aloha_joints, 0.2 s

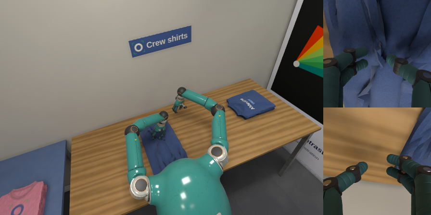R joints 117 63 -72 72 92 -84 -72, 677 -236 133, 25 8 -97, -30 95 1, 30, tips 0 -24 145, 12 24 147, -12 23 146. L joints 135 26 -105 72 -71 89 -22, 539 15 41, 0 34 -94, 0 -94 -34, 29, tips 0 24 145, 12 -22 146, -12 -23 146. Torso joints 361. Base. Camera -365 168 1185, 72 -18 -67, -34 -93 -11
[2.358, 0.453, -1.832, 1.258, -1.248, 1.545, -0.385, 0.23, 0.000, 0.024, 0.145, 0.012, -0.022, 0.146, -0.012, -0.023, 0.146, 2.036, 1.107, -1.251, 1.259, 1.610, -1.460, -1.251, 0.24, 0.000, -0.024, 0.145, 0.012, 0.024, 0.147, -0.012, 0.023, 0.146, 0.361, 0.000, 0.000, 0.000]

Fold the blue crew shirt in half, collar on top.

[2.373, 0.448, -1.821, 1.240, -1.237, 1.567, -0.395, 0.22, 0.000, 0.023, 0.145, 0.012, -0.022, 0.146, -0.012, -0.022, 0.146, 2.036, 1.106, -1.251, 1.258, 1.610, -1.460, -1.251, 0.24, 0.000, -0.025, 0.145, 0.012, 0.024, 0.147, -0.012, 0.023, 0.146, 0.361, 0.000, 0.000, 0.000]
